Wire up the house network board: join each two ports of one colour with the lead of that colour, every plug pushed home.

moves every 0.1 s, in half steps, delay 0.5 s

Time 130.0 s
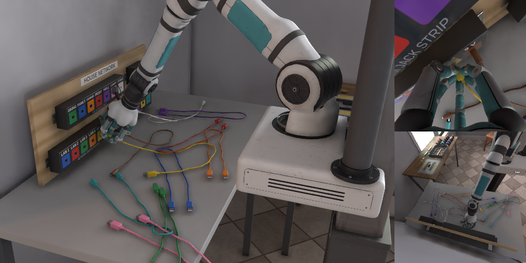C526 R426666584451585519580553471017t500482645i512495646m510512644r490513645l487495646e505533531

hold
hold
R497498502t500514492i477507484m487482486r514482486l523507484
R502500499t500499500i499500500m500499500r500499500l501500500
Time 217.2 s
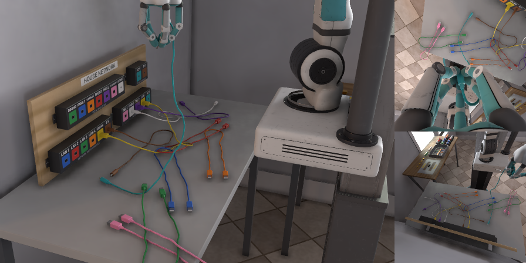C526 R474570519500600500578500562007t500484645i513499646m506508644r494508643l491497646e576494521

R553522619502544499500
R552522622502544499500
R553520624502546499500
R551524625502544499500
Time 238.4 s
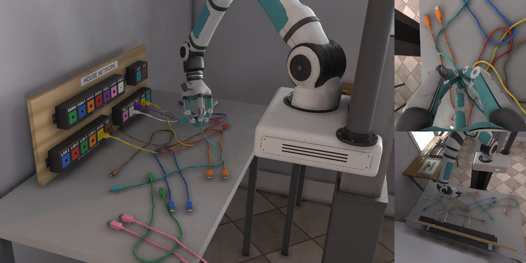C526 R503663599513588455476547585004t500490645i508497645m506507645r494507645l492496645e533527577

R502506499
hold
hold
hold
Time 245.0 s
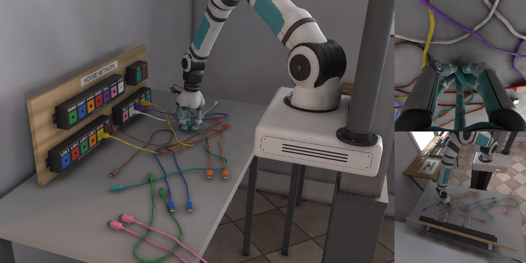C526 R492679635494600501599506484024t500478647i518495647m512515646r489515646l483495647e532535583

Rt500505498i493502496m496495497r504495497l508502496
Rt500506497i492502494m494492495r505493495l510503494
R503500496500500504500t500504498i494501496m497495497r503495497l507502496
R505498497502500515500t500501500i499500500m500501500r501500500l501500500
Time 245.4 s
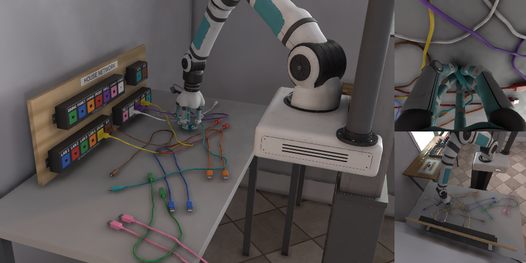C526 R492678635494600501599506484020t500477647i513496648m510513647r491512647l487496648e532535583

R508496498503500526500t500498501i501500501m501502501r499502501l498499501
R508496498505500529500m502503501r498503501
R508496498507500528500t500498500i501499500m502503501l498499500
R508496498506500527500t500498500i501499500
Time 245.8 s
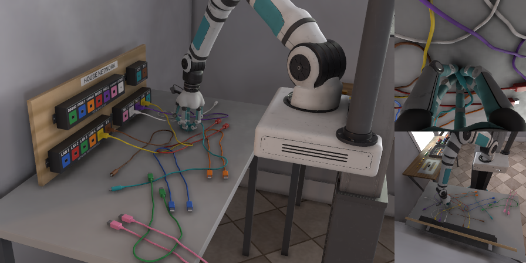C526 R492679635493600501598507484016t500479646i512497646m508511646r492511646l488497646e532535583

R508496498505500525500m502503501r498502501
R506498499503500526500m501503501r498502501
R506498499504500528500t500501500m501503501
R506498499505500529500t500502500m501503501r499502501
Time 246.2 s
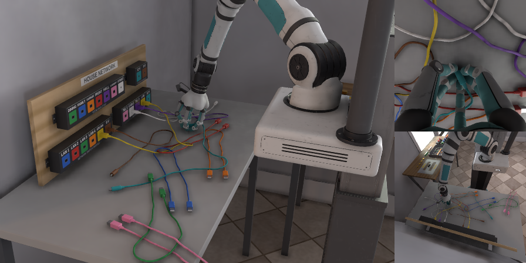C526 R493678634474596504595527485019t500477647i514497647m509512646r491512646l486496647e538532584

R506498499505500525500t500503500
Rt500503500r499502501
Rm502503501
Rr499502500
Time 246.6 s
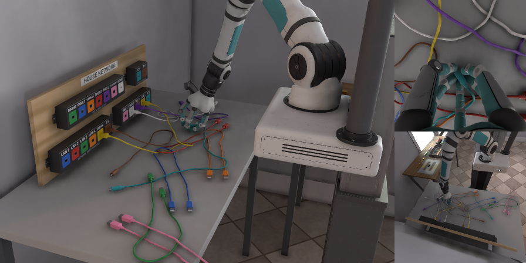C526 R494678634456589507588545485023t500476647i515496647m510514646r490513646l485496647e543532587

hold
R502498499501500502500t500503500i496501499m500499501r502499500l504501499
R503500498502500508500t500506500i493502499m498497501r503497500l506501499
R505500497501500511500r503496500
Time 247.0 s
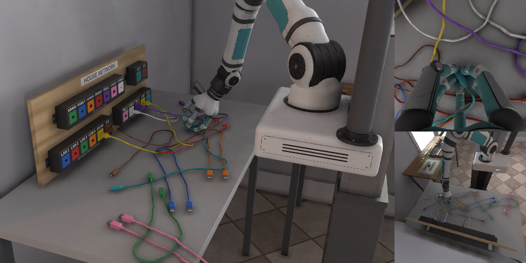C526 R494677634446584509583554486021t500479647i515496647m510515646r489514647l485496647e545533588

R505502497t500506500i499500499m498498500r503496500l501500499
R505502497501500502500t500503499i496501498m498498499r501498499l504501498
Rt500510494i483505490m491489492r509489492l516505491
R502500499t500517489i473509482m485481484r515481484l526508483
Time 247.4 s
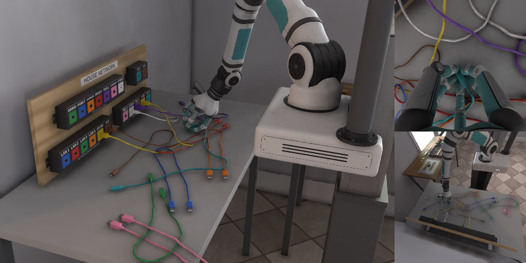C526 R494677634444583509582556487019t500482647i513496647m510514647r490514647l487496647e546533589

Rt500521486i468510475m482476478r518476478l531510476
R502496499t500519488i469510476m482477480
R501488497l530509477
R499480498500500496500m483478480
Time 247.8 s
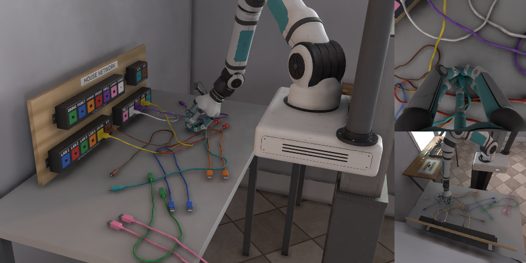C526 R495678634442581510580559487012t500487646i512496647m509511646r491511647l488496647e547534590

R499472498498500492500
R500470500500500491500
R502472499499500494500
R502480499500500496500
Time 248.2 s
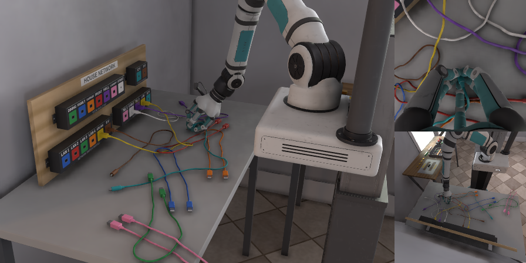C526 R495677634442581510580559487008t500490645i510497647m508510646r492510646l489497647e547533589

R501490497
hold
hold
R490470519501502506500
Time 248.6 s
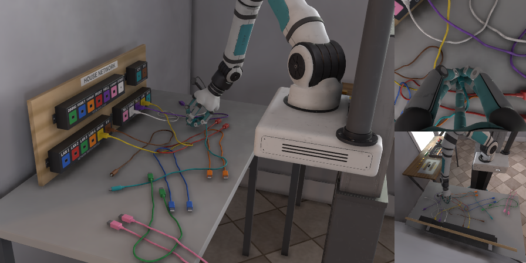C526 R495671634447584509583554486008t500490645i510497647m508510646r492510646l489497647e547528586

R478442539502508512500t500520486i466511472m481475476r520474475l533510473
R470428558503512514500t500521485i465511471m480474475r520474474l534510472
R466426571503512517500i465511470m480474474l534510471
R464436588504510516500
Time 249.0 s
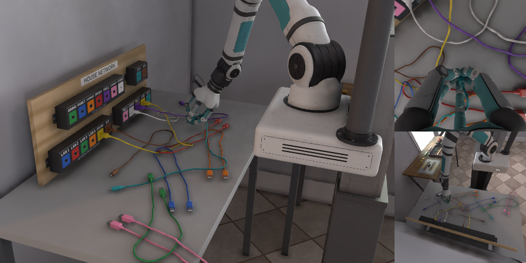C526 R495671634448585509584553486008t500490645i510497647m508510646r492510646l489497647e547527585

R466452599503510514500
R467464605503510514500
R466472608505510513500
R469480609507508517500
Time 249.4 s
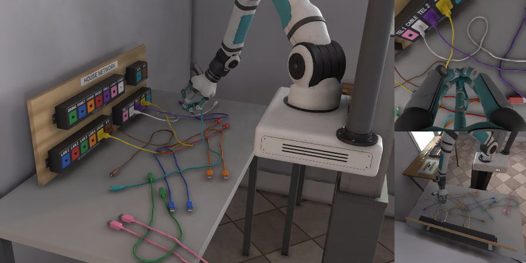C526 R488656647440579514577561482007t500490645i510497647m508509646r492510646l489497647e549524583

R473490600509508520500
R481518547510506526500
R484548488512502530500
R481566453514500533500
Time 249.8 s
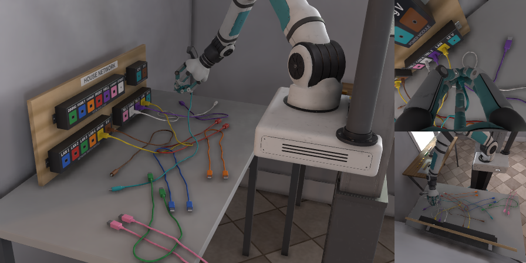C526 R480648670434572521569569478007t500490645i510497647m508509646r492510646l489497647e548531589

R469570435513500536500
R456562442513502532500
R448542476509502520500
R451522502
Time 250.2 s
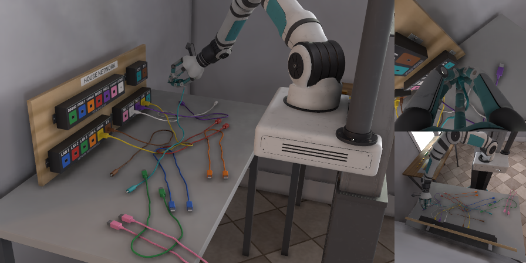C526 R475652681423558527554582480007t500490645i510497647m508509646r492510646l489497647e547543596

R465510508
R480502504501500502500
hold
R500498500
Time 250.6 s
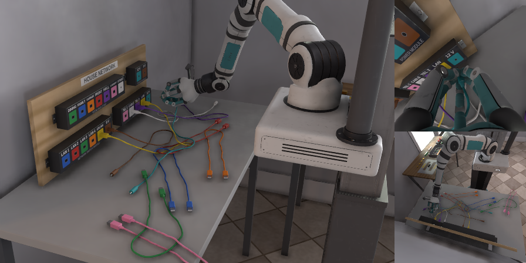C526 R465664671413538532535593487007t500490645i510497647m508509646r492510646l489497647e542556599

hold
hold
hold
R494496501t500524481i461512464m478471469r523470468l538511465
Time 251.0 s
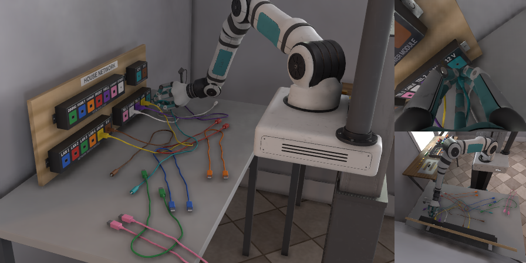C526 R460666673412536532534593488007t500490645i510497647m508509646r492510646l489497647e539560599

R487496505501502502500t500526478i459513459m476469464r524468463l541512460
R487498505t500527478i458513458m476468463l541512459
R490498503r525468462
R493496499l541512459
R493498499
R494498501
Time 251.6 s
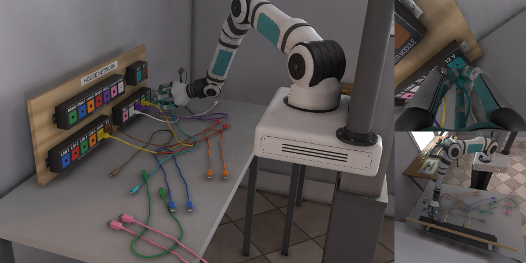C526 R459666674412536532534593488007t500490645i510497647m508509645r492510646l489497647e538561599

R492498502
R490498503
R489498504
R489498504
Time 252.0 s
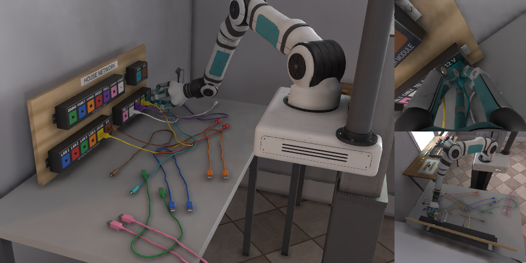C526 R456666675412536532533593488007t500490644i510497647m508509645r492510646l489497646e537562599

hold
R490498503
hold
hold
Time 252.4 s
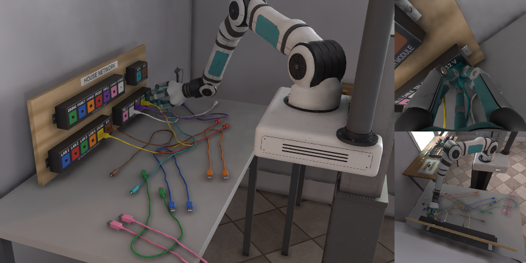C526 R455666675412535532533593488007t500490644i510497647m508509645r492510646l489498646e537563599

R496498500t500523482i462512463m478471468r522470467l538511465
R502498499t500510492i479506482m487484484r513483484l521505483
R505500497t500493500i503499496m500502498r500501497l498498497
R507500496t500487502i512496500m506509501r495509501l489496500
R510500494499500498500t500487503i513496501m506511502r494510502l488496501
R515498494t500490503i512496502m506511503r494510503l488496502
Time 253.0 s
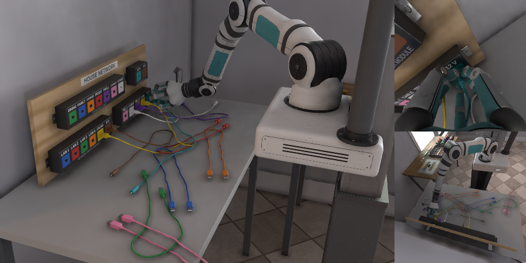C526 R455666675412536532533593488007t500491644i510497647m508509645r492510646l489498646e537562599

R512498493t500497501i505498501m503504501r495507502l495498501
R510500492499498498500i501500500m501500500r497505501l499500500
R510500494m499498500
R510500494t500501500m499499500l502501500
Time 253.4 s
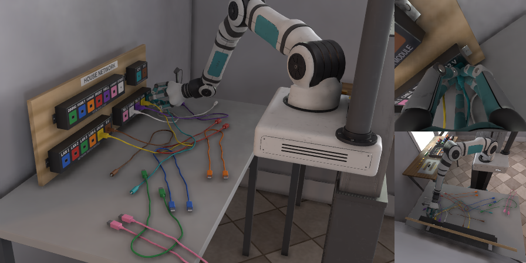C526 R456667675412536532534593488018t500482645i515495645m510513645r490513645l484495645e537562599

Ri499500500r500500499l501500500
Rr501499499
Rr501498499
Rr502498500
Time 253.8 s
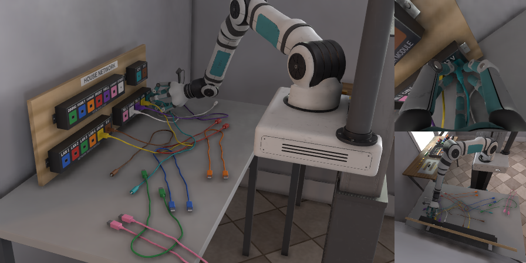C526 R458667674413537531535593487034t500476647i523493647m515520647r484522647l477493646e538561600

Rt500502500i499501500m499498500r501499500l501500500
R503496498t500506500i495502500m497496500r502497500l504501500
R505496497m497496500r503496500
Rt500506500i495501500m497496500r503496500l505502500
Rt500506500i495501500m497496500r503496500l505502500
R499496498t500506500i495501500m497496500r503496500l505502500
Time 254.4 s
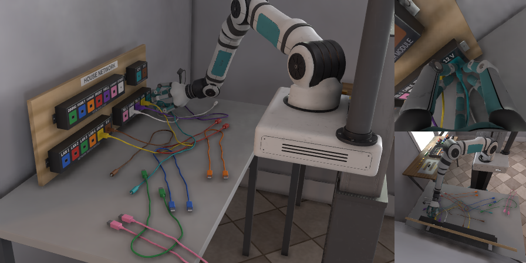C526 R459667673413537531535593487031t500477647i522493647m514519647r485520647l478493646e539561600

R496496500t500506500i495502500m497495500r503496500l505502500
R494496501t500500499i495502500m496495500r503496500l505502500
R491496500i495502500m496495500r503495500l505502500
R485494502i494502500m499499499r503495500l506502500
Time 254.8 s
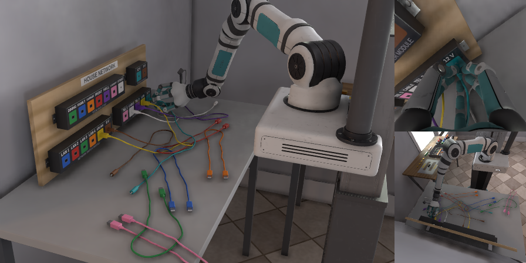C526 R459667673413537531535593487020t500484647i517494647m510514647r488516647l483494647e539561600

R480494504t500501500i498501499m497496498r501499499l502500499
R476492506t500516492i479507485m485480484r513483486l521506485
R476492506t500529480i462512464m476466465r523469467l537511465
R481492504t500535470i455513448m471460447r527462451l545513449
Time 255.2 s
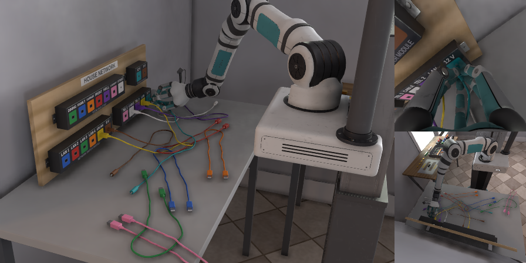C526 R459667674413537531535593487012t500487647i512496647m508511649r491512647l487496647e539561600

Rr526463452
Ri456512451r526463453l544511452
Rt500531472
hold
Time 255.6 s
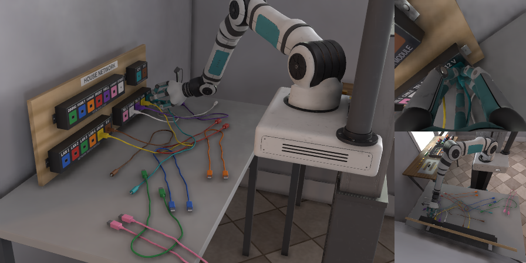C526 R455666675413538531535593487008t500490645i510499647m507511648r493511646l489498646e537562599

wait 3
R493496499t500528476i459511457m474462454r524465459l541510458
R499498498t500515489i474506479m484475477r515477480l526505480
R501498497t500497500i498498497m498496495r502496497l503498497
Rt500491502i507495501m504504499r496504501l493496501
R503498496501500502500t500491502i508496501m505506500r496505501l492496501
R509498495502500503500t500491502i508496501r496505501l492496501
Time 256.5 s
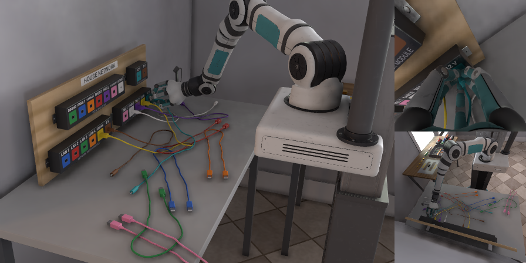C526 R455666675413538531535593487007t500491644i510499646m506511647r493511646l489499645e537562599

R515500494502500503500t500497501i504498501l496498501
R514500492502500503500i501500500m500501500r499501500l499500500
R512500493503500505500t500502500m500499500l501501500
R512500493503500505500i499501500m499499500
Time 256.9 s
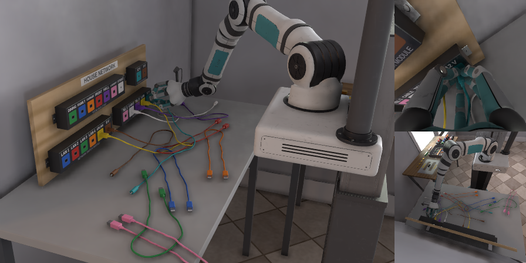C526 R455666675413537531535593487013t500486645i513496646m508512646r491512646l486496645e537562599

R514500492502500503500i499500500r501500500
R512500493502500503500l501500500
hold
R503498496r501499500
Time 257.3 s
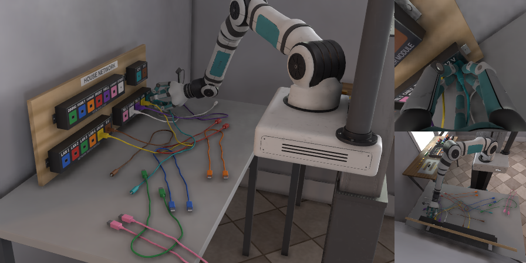C526 R458666674412534532532594488023t500480647i519494647m511516647r488515647l481494647e538562600

hold
hold
hold
Rr499500500
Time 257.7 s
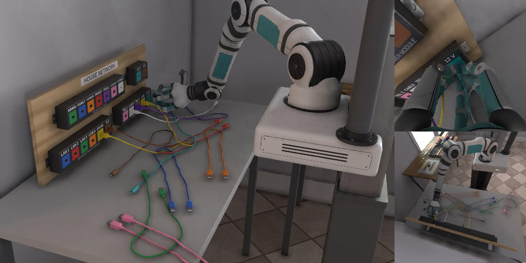C526 R460667673411531532530595490021t500482647i518494647m511515647r489515646l482494646e539563600

Rr499501500
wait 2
Rt500504500i496501500m498497500r502497500l503501500
R503496496t500506500i495502500m497496500r503497500l504501500
Ri495502500m497495500r503496500l505501500
Rt500506500i494502500m497495500r503496500l505502500
Rt500506500i494502500m497495500r503496500l505502500
R501498497t500501499i494502499m496495499r503496500l505502500
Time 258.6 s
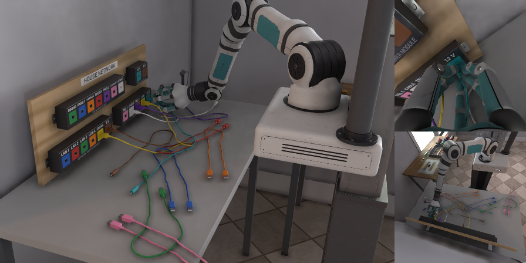C526 R460667673411531532530595490020t500482647i517494647m511515647r489514646l483494646e539563600

Rt500500499i498501499m499499499r503496500l506502500
Rr501499499l507502500
Rt500510496i487504493m492489493r507490493l512504493
Rt500525484i467511474m479471474r519473474l531510473
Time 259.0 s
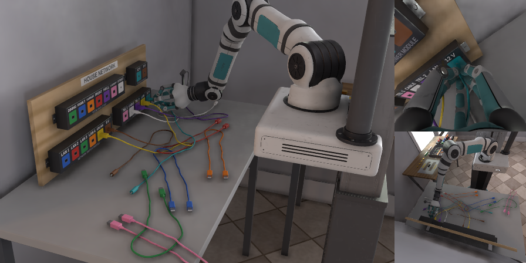C526 R460667673411531532530595490009t500488648i512496648m508510648r492510647l488496647e540562600

Rt500525483i466511472m479471472r519472473l531510471
Rt500524483m479471472r519473473l530510473
Ri467510472m478472471r520473473l530510473
Rt500521484i467510471m478471470r521472471l531510472
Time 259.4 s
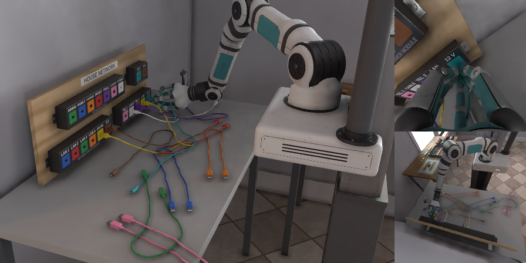C526 R460667673411531532530595490008t500488647i511497648m508510648r494510647l491497649e540562600

Rt500522483i466510469m477470468r521472470l532510470
Ri465511468m477470467r521471468l533510469
R497502499t500523482i464511467m477469466r522470468l533511468
R496502500t500524481i464511466m476469465r522470466l534511467
R492502502t500525480i463511464m476468463r523469465l535511466
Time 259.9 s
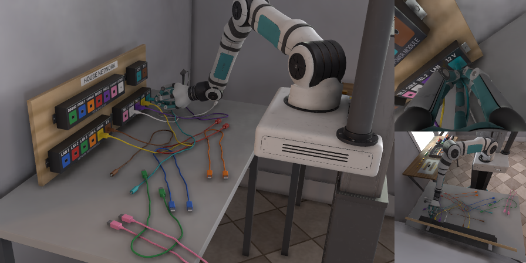C526 R460666673410530532529595490001t500494645i508498646m506507647r494507646l493498646e540562600

R486500503i462511463m475467462r523469463l536511464
R484500504t500526479i462512462m475467461r523468462l536512463
R482502505t500526478i461512461m474466460r524468461l537512462
R482502505t500527477i460512459m474466458r524467460l538512461
R476500506i460512458m474465457r525466459l538512460
R471500509t500528476i459512457m473465456r525466458l539512459
R466498512500500500500i459512455m473464454r525465456l539512457
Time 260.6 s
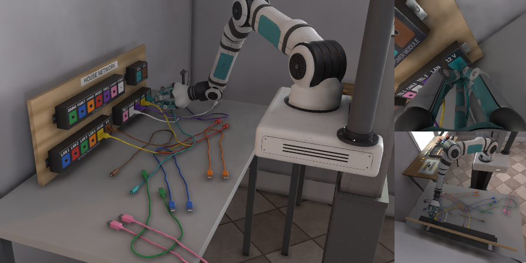C526 R460666673410531532529595490001t500494645i508498646m506507647r494508646l493498646e539563600

R462498514t500529475i458512455m473463453r526465455l540512456
R459498516t500529474i457512453m472463452r526464454l541512455
R457498517i457512452m472462450r526463452l541512454
Rt500529473i457512451m472462449r527463451l542511453
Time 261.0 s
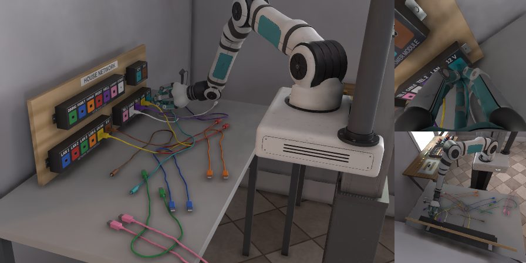C526 R459666673411531532529595490001t500494644i508499646m506508647r494508646l493498646e539563600

Rt500530472i456512449m471461447r527462449l542511451
R456498515t500530471m471461446r527462448l543511450
Rt500531471i456512448m471460445r527461447l544511449
Rt500531470i455512446m471460443r528461445l544511447
